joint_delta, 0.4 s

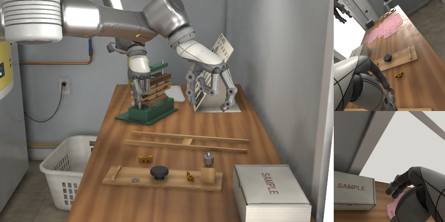R joints 91 69 -86 111 63 -81 97, 703 -297 302, 0 0 -100, 86 -51 0, 66, tips 12 10 134, 26 92 136, 7 92 135, -11 44 71. L joints 111 71 -145 122 4 10 73, 505 197 161, 1 -1 -100, -26 97 -1, 3, tips 18 -43 123, 18 -75 124, 7 -48 68, -11 -47 61. Torso joints 732. Base. Camera 602 -1417 639, 0 95 -31, 100 0 0

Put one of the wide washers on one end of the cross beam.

R500500500500500500500501t500500500m500500500r500500500 L557660472423249636746497t501491496i502511496m500500500r500500500 B500500500
